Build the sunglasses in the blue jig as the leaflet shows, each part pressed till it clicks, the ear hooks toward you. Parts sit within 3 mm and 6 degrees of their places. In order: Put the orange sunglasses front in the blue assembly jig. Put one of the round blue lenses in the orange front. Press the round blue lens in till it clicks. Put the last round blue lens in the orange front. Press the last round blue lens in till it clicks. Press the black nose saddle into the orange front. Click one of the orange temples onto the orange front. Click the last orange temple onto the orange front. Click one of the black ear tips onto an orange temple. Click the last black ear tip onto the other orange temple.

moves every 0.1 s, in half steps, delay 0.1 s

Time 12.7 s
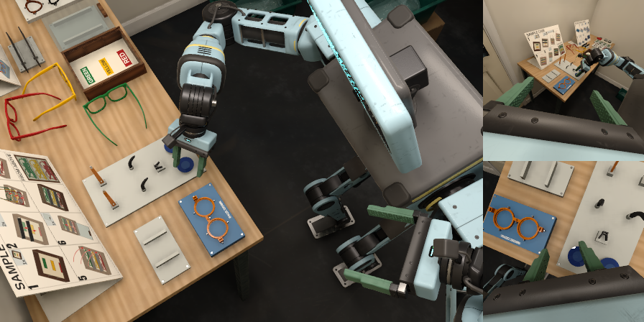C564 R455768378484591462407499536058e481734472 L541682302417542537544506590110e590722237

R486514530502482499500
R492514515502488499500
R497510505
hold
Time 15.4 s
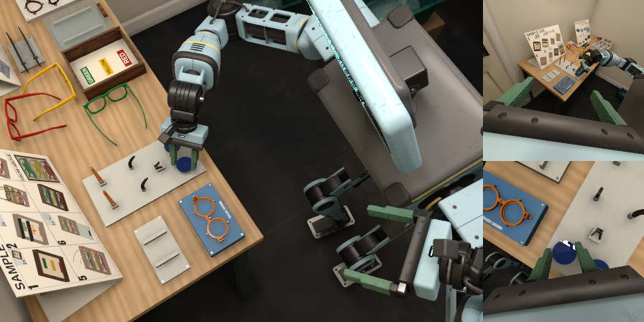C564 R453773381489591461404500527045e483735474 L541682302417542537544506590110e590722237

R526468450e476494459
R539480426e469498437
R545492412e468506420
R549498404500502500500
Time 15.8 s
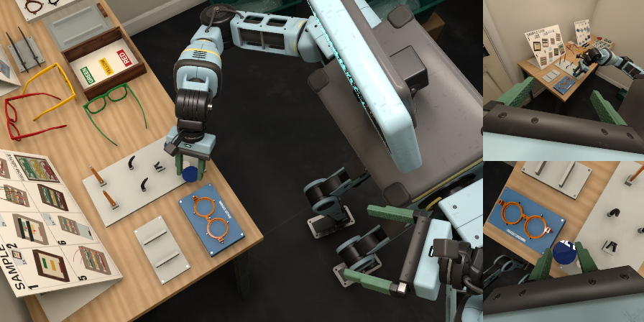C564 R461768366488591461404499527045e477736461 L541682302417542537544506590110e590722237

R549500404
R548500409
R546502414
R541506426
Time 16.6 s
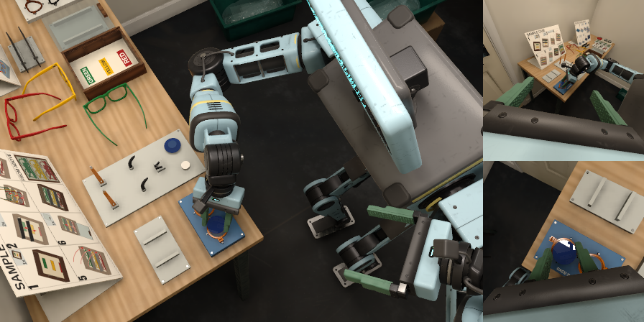C564 R476772336488592462404499528045e473740432 L541682302417542537544506590110e590722237

hold
hold
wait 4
R498504501
R498510501
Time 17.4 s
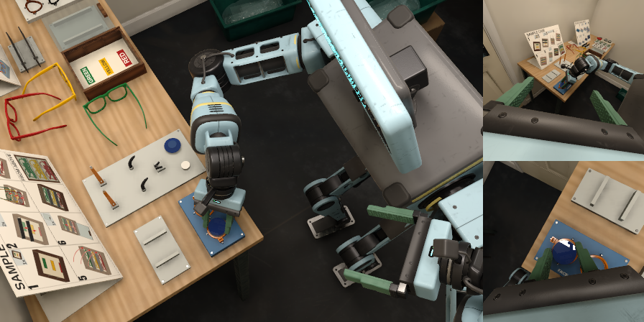C564 R476772336488591461404499528045e473740432 L541682302417542537544506590110e590722237

R498512501
R500510500
R500506500
hold
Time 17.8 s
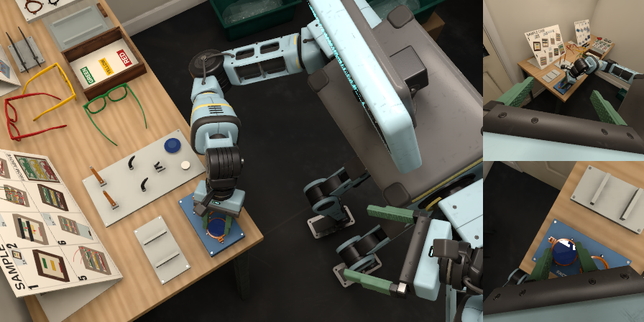C564 R476774336488592462404499528045e473742432 L541682302417542537544506590110e590722237

hold
R500500500500500500510
R500500500500500500507
hold
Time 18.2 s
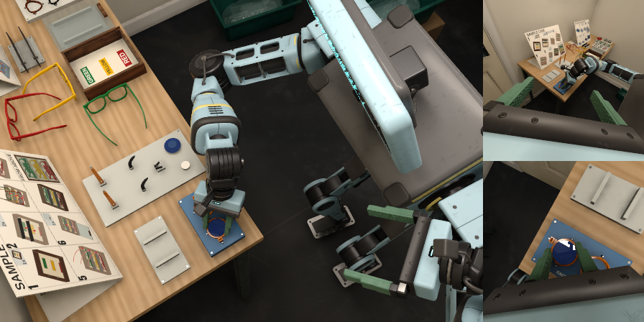C564 R476775336488592461404499528055e473742432 L541682302417542537544506590110e590722237

hold
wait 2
R500496500
R500492500500500500465
hold
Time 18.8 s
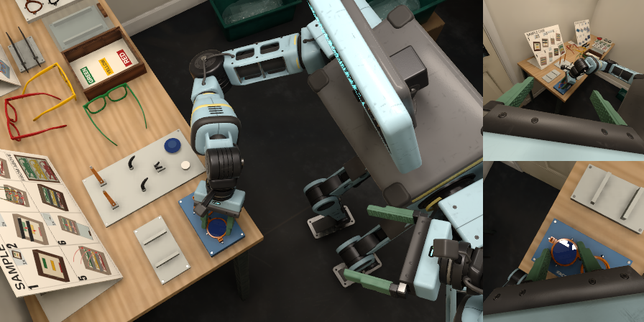C564 R476774336488591461404499528048e473741432 L541682302417542537544506590110e590722237

R500498500
hold
hold
hold
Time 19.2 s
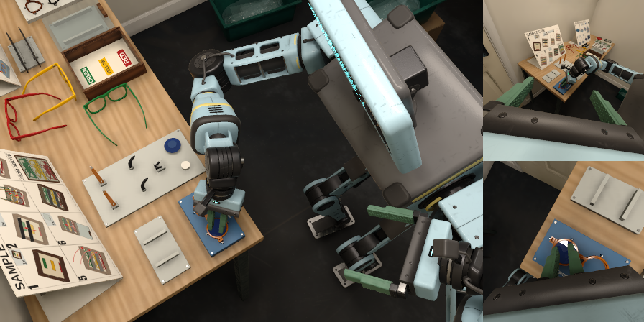C564 R476773336488591461404499528017e473741432 L541682302417542537544506590110e590722237

hold
R499506496
R498510494
R499508496
hold
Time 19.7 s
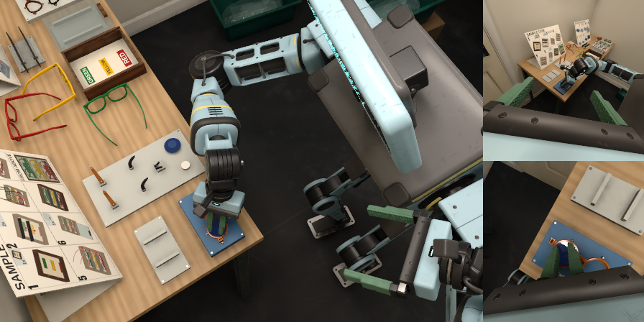C564 R476775336488591461404499528017e473742431 L541682302417542537544506590110e590722237

hold
R499508498
R499516498
R499522496
R499528496
R499528496
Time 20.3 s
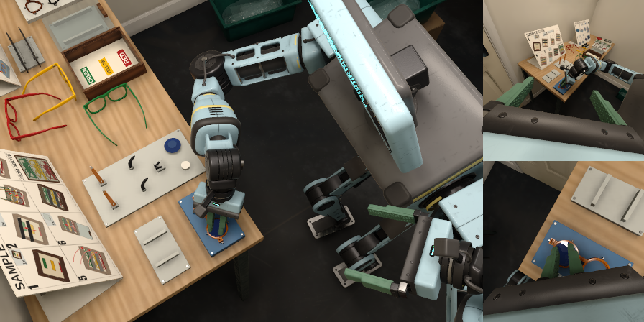C564 R475775335487591461404499528017e474742431 L541682302417542537544506590110e590722237

R499526496
R499518498
R500510500
R500504500
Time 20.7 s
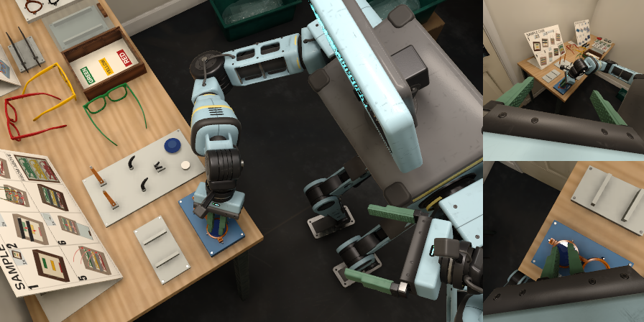C564 R475775335488591461404499528017e473742431 L541682302417542537544506590110e590722237

R500502500
hold
R500502500
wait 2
R500488500
R497476505e495482504
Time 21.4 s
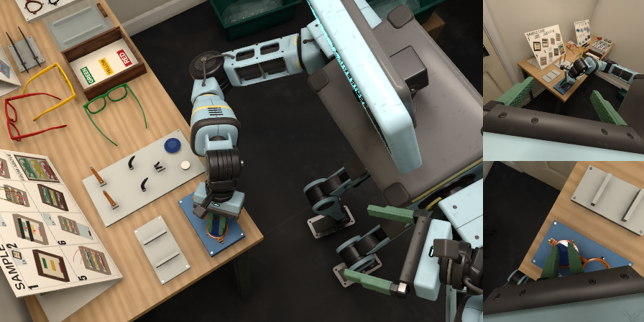C564 R475774336488592462404499528017e473741431 L541682302417542537544506590110e590722237

R488468523e493478523
R476472548500500500540e495482548
R463480569500500500540e500488571
R458492583500500500540e507490586
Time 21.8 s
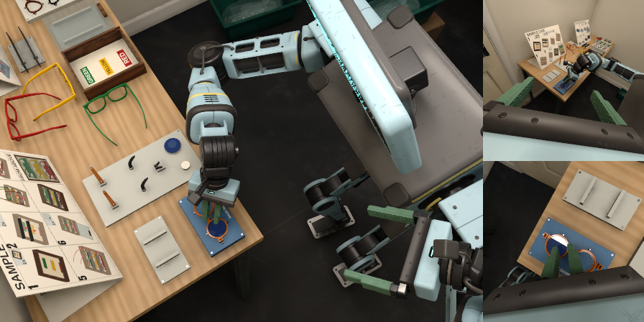C564 R470768345488591461404499528017e472737441 L541682302417542537544506590110e590722237

R455498588500500500540
R453498589500498500540
R453498589500498500533
R453500589
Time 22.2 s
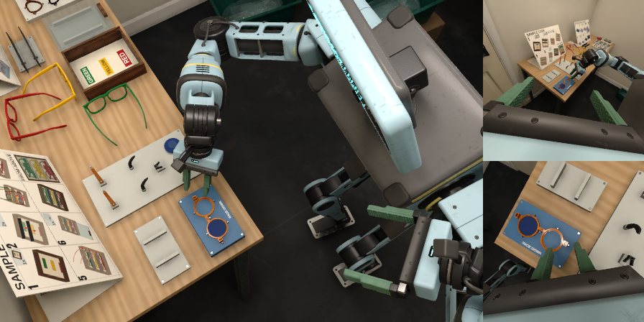C564 R460768365488591461404499527054e477736461 L541682302417542537544506590110e590722237

R453498589
R453500589
R456500584
R458500579
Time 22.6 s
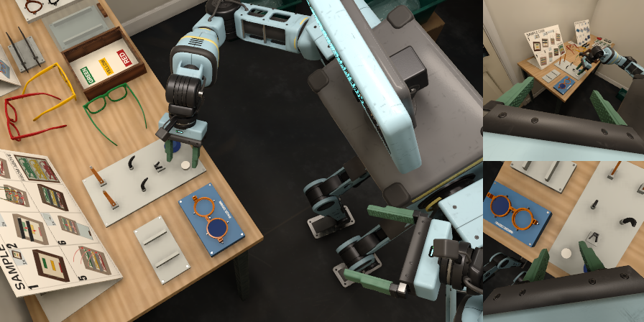C564 R450767384488591461404499527059e484733477 L541682302417542537544506590110e590722237

R463506569
R470510556
R482514535
R491514518
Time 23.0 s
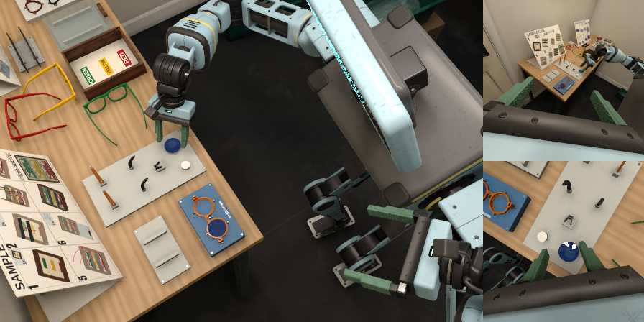C564 R444769397488591461404499527059e489731484 L541682302417542537544506590110e590722237

R496510506
hold
hold
hold
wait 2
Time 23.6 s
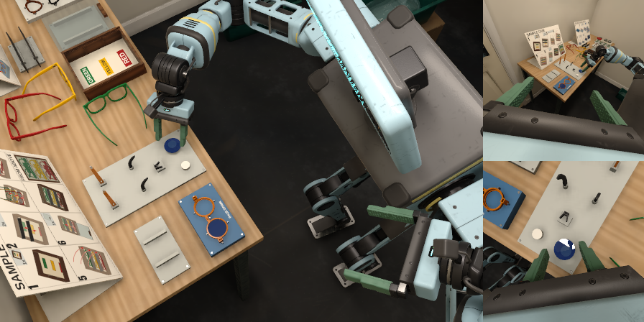C564 R444770398488591461404499528059e489731485 L541682302417542537544506590110e590722237

hold
R500512494e497498497
R499522490
R498524492
R499520496
R500512500
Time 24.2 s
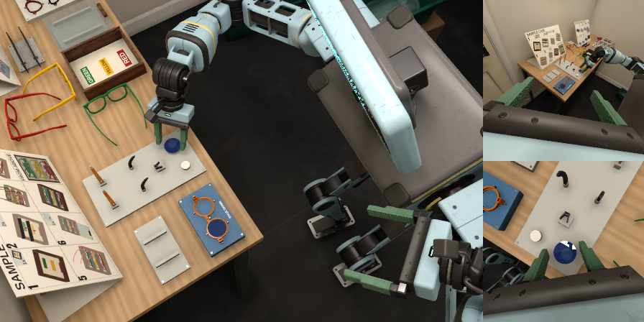C564 R443775396488591461404499528059e489732484 L541682302417542537544506590110e590722237

hold
R500500500
R500500500500500500484
hold
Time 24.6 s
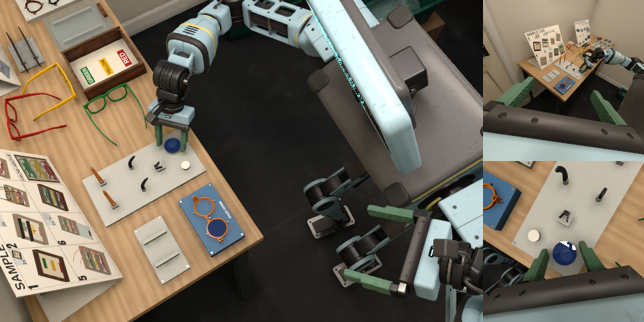C564 R443776396488591461404499528057e489733484 L541682302417542537544506590110e590722237

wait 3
R500500500500500500497
hold
hold
R502486499
R503474495
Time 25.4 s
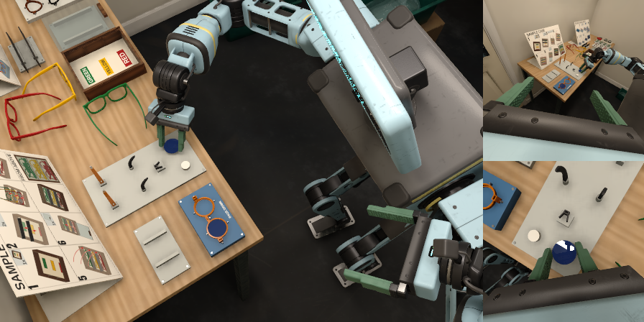C564 R443775396488591461404499528045e489732484 L541682302417542537544506590110e590722237

R512468473
R528468449
R539480426
R547494411
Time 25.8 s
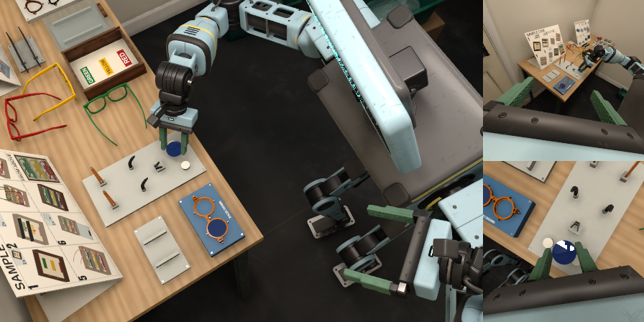C564 R449769386488591461404499528045e484733477 L541682302417542537544506590110e590722237

R551498404
R551500404e466512421
R550500408e470506421
R547500413
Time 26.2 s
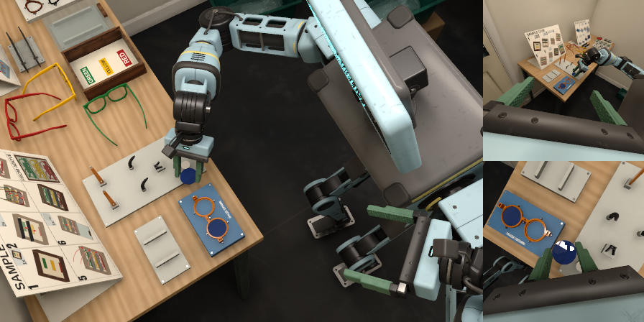C564 R460768365488591461404499528045e477736460 L541682302417542537544506590110e590722237

R541506426
R530512442
R518516465
R509518482
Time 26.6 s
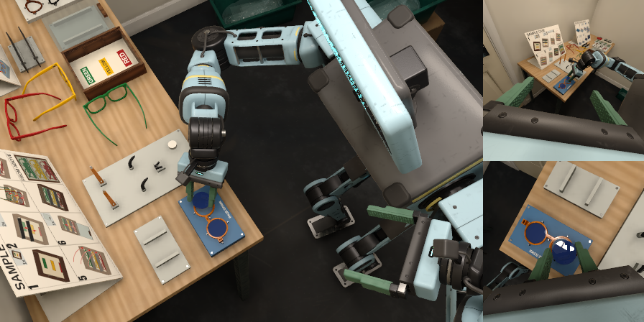C564 R466771351488591461404499527045e474738448 L541682301417542537544506590110e590722237

R504512494
hold
hold
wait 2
R500500500500502500500
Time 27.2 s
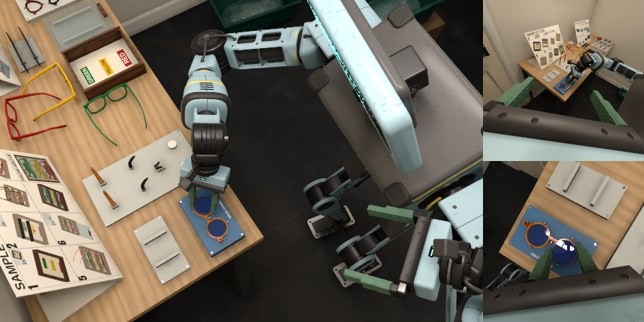C564 R467772351488591461404499527045e474739447 L541682302417542537544506590110e590722237

hold
hold
hold
R500504500
R500508500500502500500
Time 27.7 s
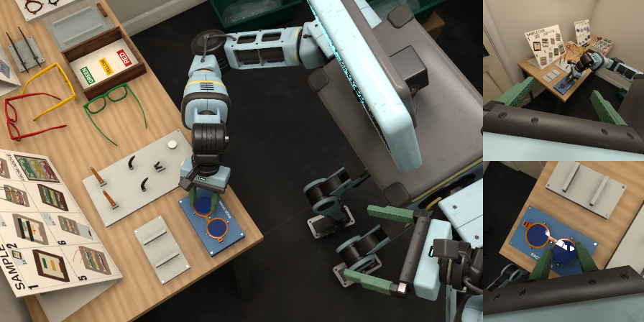C564 R467773351488591461404499528045e474739447 L541682302417542537544506590110e590722237

R500512500
R500510500
R500506500
hold
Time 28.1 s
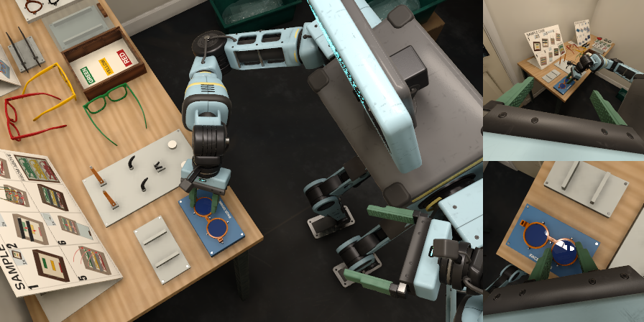C564 R467775351487591461404499529045e474740447 L541682302417542537544506590110e590722237

hold
R500500500500500500507
hold
hold
hold
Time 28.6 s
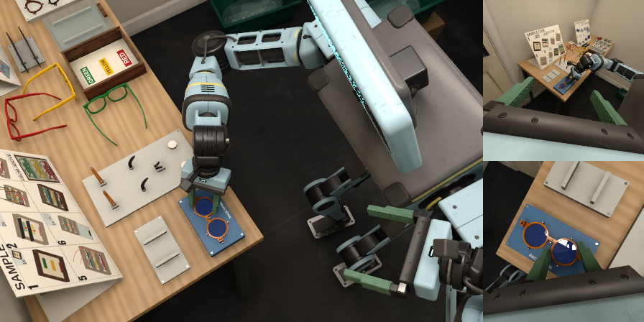C564 R467775351487591461404499529052e474740447 L541682302417542537544506590110e590722237

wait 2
R500496500
R500492500500500500465
hold
R499498498
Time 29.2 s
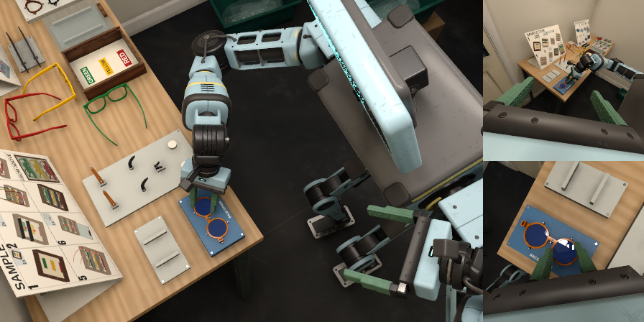C564 R467773351487591461404499529028e474740447 L541682302417542537544506590110e590722237

hold
hold
R499506498
R499510496
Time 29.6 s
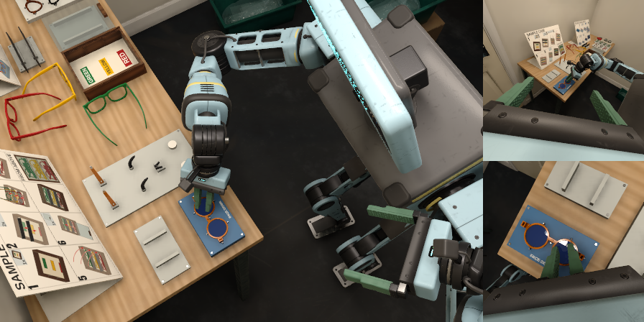C564 R467774350487591461404499529017e474740447 L541682302417542537544506590110e590722237

R499508496
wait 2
R499508498
R499516496
R499522496
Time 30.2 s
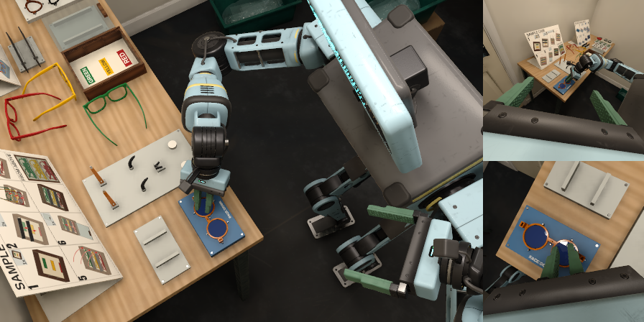C564 R467775350487591461404499529017e474741447 L541682302417542537544506590110e590722237

R498528494
R498528494
R498526494
R499518496
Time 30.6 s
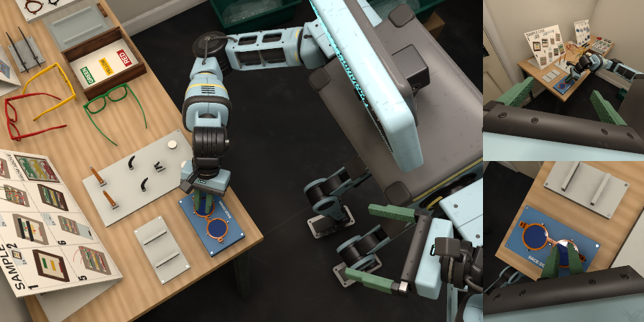C564 R467775350487591461404499529017e474741447 L541682302417542537544506590110e590722237

R499510498
R499506498
R500502500
hold
hold
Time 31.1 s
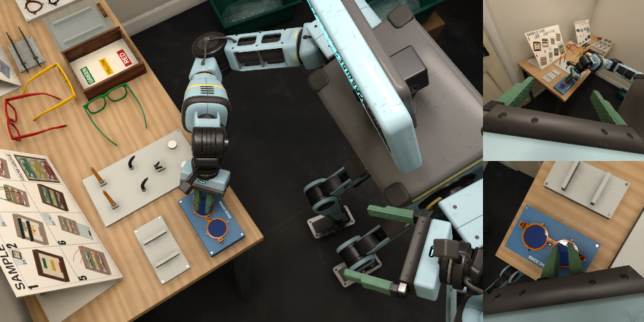C564 R467775350487591461404499529017e474741446 L541682302417542537544506590110e590722237

R501494497
R500484500
R494474506500506500500
R484472516500516500500
R468478531500524500500
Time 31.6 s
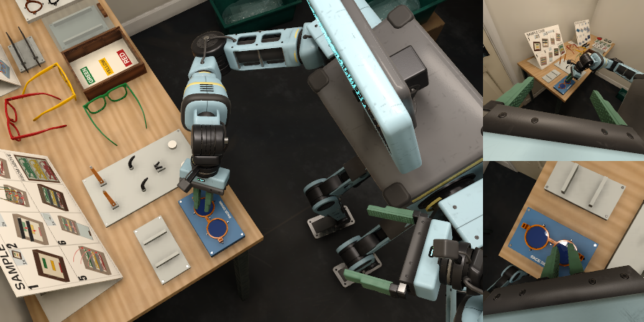C564 R466771351486591462405499532017e474739447 L541682302417542537544506590110e590722237

R453484549500530500511
R447490557500534500500e506486544
R445496558500534500500e508488544
R443498558498534501500e510490543
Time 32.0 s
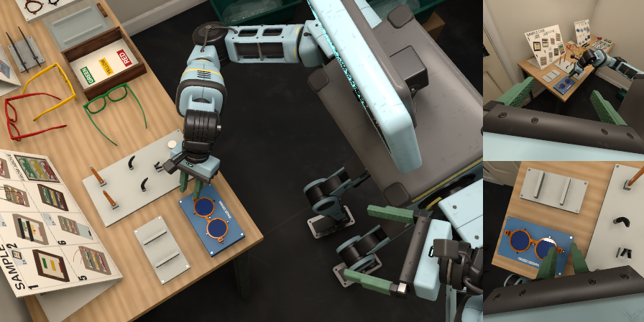C564 R456768362478591466415499553028e475736456 L541682302417542537544506590110e590722237

R444500560500534500500
R446498560501534502500
R447500557501534502500
R453504551500530500500
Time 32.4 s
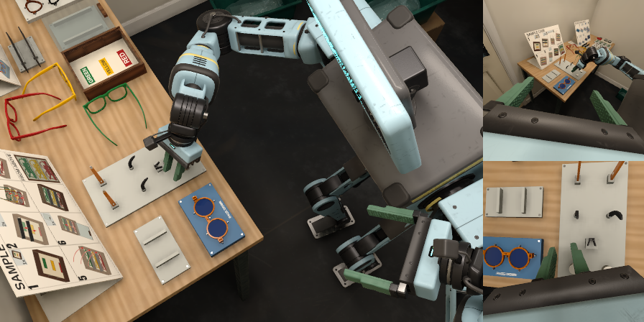C564 R444767375469591473432499574028e478735464 L541682302417542537544506590110e590722237

R462508540500524500500
R475510527500516500500
R487512513500510500500
R496508506
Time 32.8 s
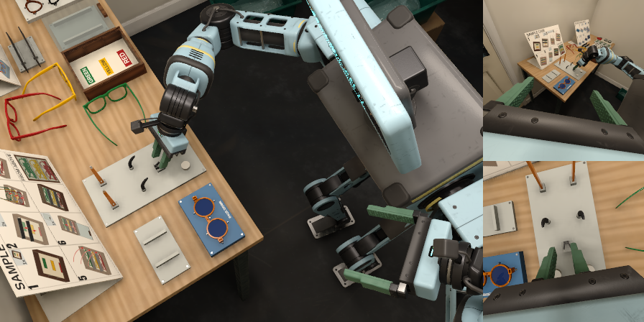C564 R437769383465591478445499584028e479735467 L541682302417542537544506590110e590722237

hold
hold
hold
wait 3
R491506492
